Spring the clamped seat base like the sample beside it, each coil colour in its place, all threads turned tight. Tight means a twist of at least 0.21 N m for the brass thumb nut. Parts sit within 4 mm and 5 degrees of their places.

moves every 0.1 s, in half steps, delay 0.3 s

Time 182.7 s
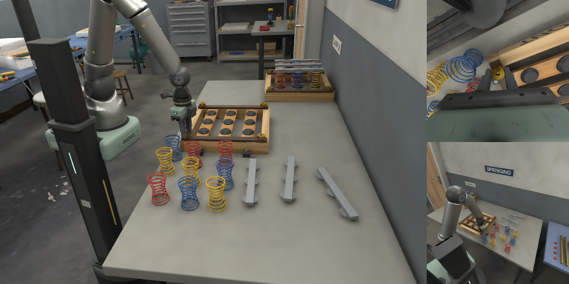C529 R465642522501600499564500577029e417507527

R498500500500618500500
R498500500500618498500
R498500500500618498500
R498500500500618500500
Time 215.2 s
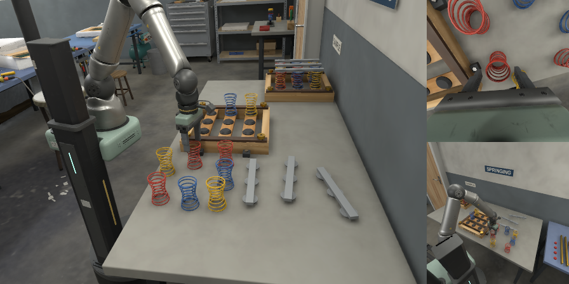C529 R473638494500600500459500409073e431512536

R500510500
R500510500
R500510500
hold
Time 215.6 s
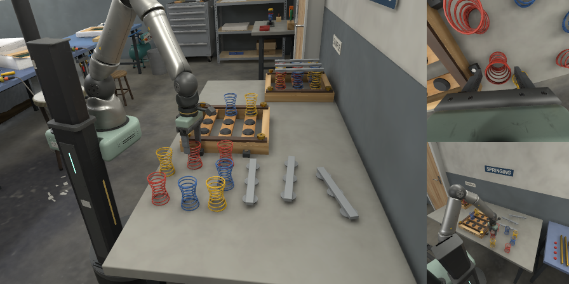C529 R473640494500600500459500409073e432513535

R500502500
R500500500500500500460
R500500500500500500460
R500500500500500500460
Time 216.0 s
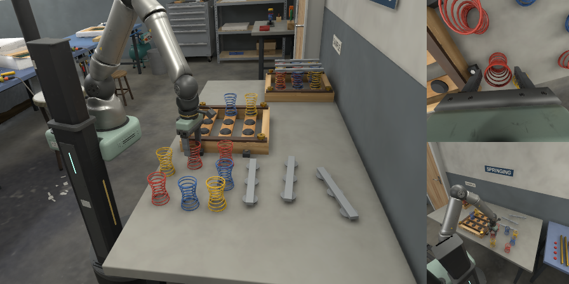C529 R473642494500600500459500409073e433513535

R500500500500500500490
R500500500500500500490
R500500500500500500490
hold
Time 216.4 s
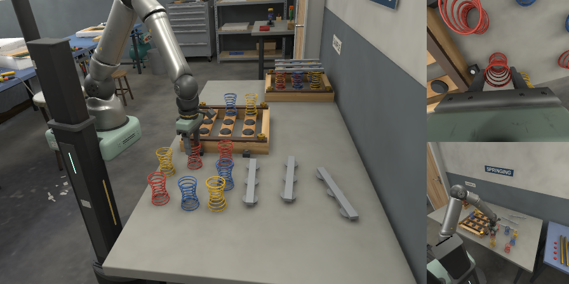C529 R473642494500600500459500409055e433513535

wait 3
R500486500
R501470504
R503444521
R507424539
R511416564
R516424585
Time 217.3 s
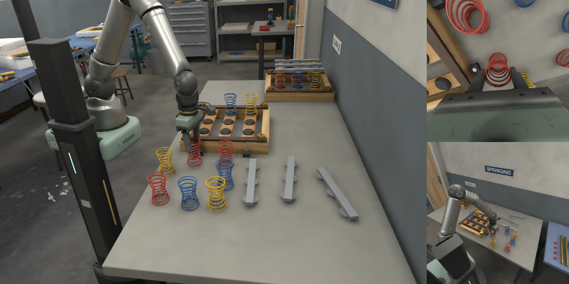C529 R473635495500600500459500409055e428510538

R518446602
R519468610
R520486614
R520496614
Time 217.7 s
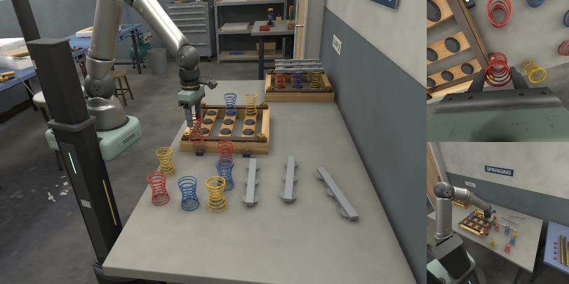C529 R476620513500600500459500409055e414504546

R520500614
R519500612
R519500612
R520502614e512506526
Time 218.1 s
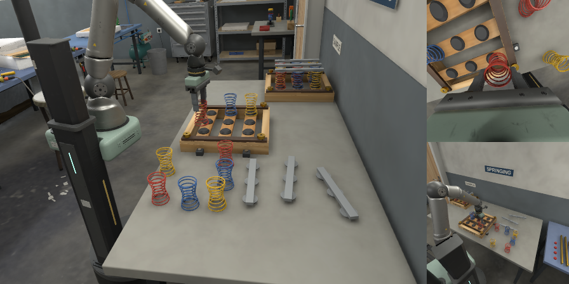C529 R481618538500600500458500409055e411503552

R519506612
R519510606
R515522593
R512534574
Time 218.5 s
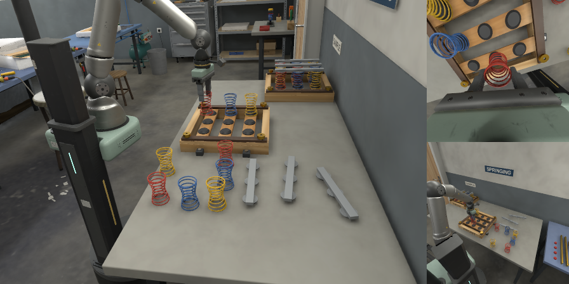C529 R485618563500600500458500409055e413504558

R509530550
R506520529
R502508512500500500500
hold
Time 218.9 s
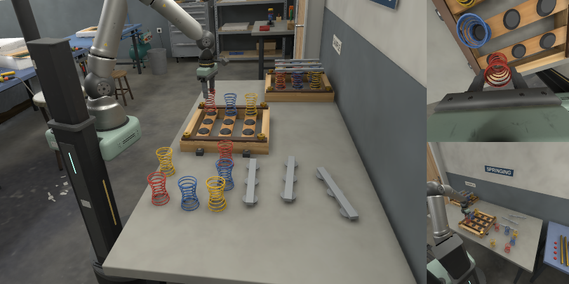C529 R488624580500600500458500409055e419508566

hold
hold
R500500500
hold
R500504500
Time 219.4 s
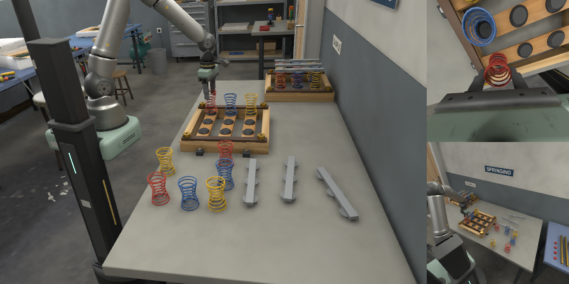C529 R488626581500600500458500409055e420509567

R500510500
R500516500502500500500
R500516502
R500512500
R500508500
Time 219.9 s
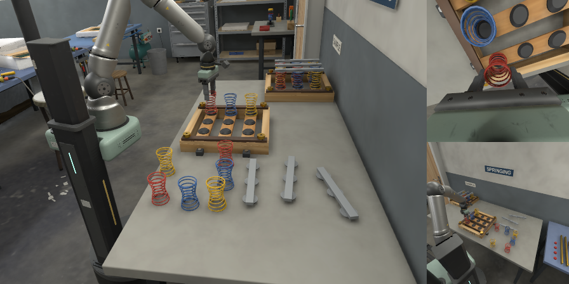C529 R488628581500600500459500409055e421509568

R500504500
hold
hold
R500502500500500500515
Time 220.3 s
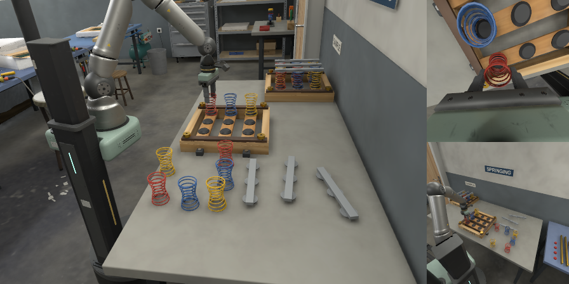C529 R488630581500600501458500409055e422510568

hold
hold
hold
R500492500
R500478498
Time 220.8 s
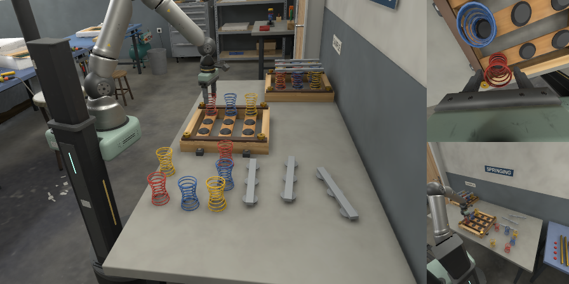C529 R488630581500600501458500409070e422510569

R502462488
R502452472
R506460444
R508480414
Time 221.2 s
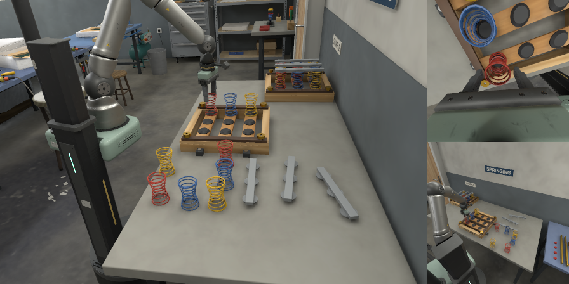C529 R488625580500600501458500409070e420509567

R511494394500500502503
R512498385
R513500379
R511500378
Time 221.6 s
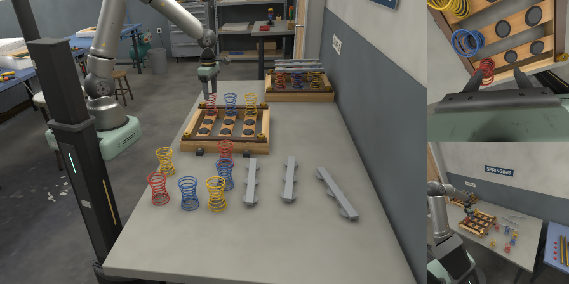C529 R490620560499600501459500409073e418506560

R513500381
R513500381
R511502380498500500500
R511500378
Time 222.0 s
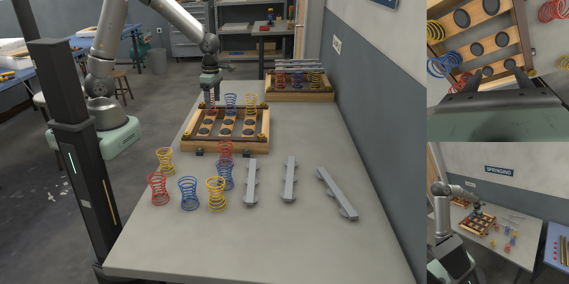C529 R492620537499600501459501409073e422507553

R513500379
R513500381
R511502380
R513506381
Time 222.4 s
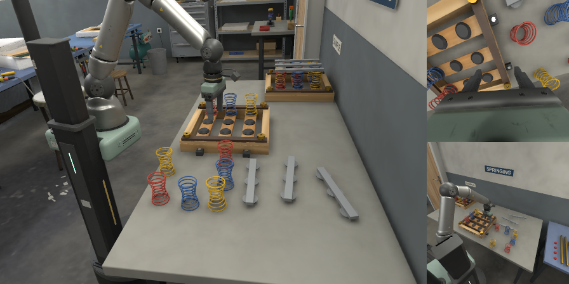C529 R495620510499600500459500409073e429510544

R513522381
R513542383
R511554393
R509556410
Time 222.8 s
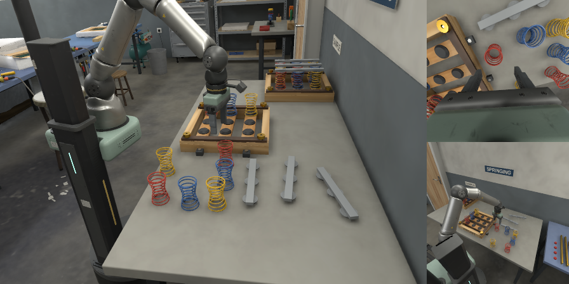C529 R498622484499600500459500409073e438517533

R508544432
R506528456
R503514478
R501506492
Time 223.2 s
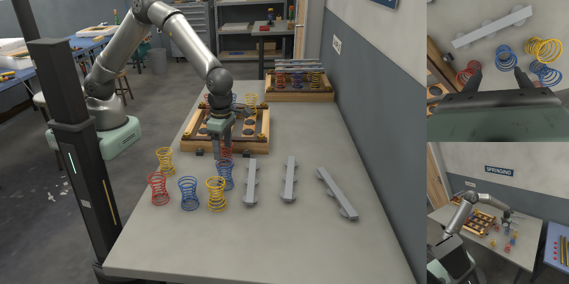C529 R500633463499600500459500409073e447528520

R500502498
hold
hold
R500502502
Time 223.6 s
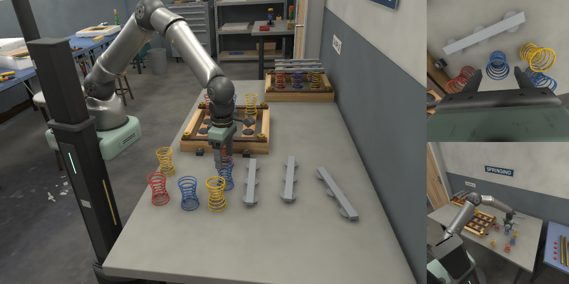C529 R500635460500600500459500409073e449530518

R500506502
R500510502
R498512500500498498500
R498510500
R500510500500500500500
R502510500
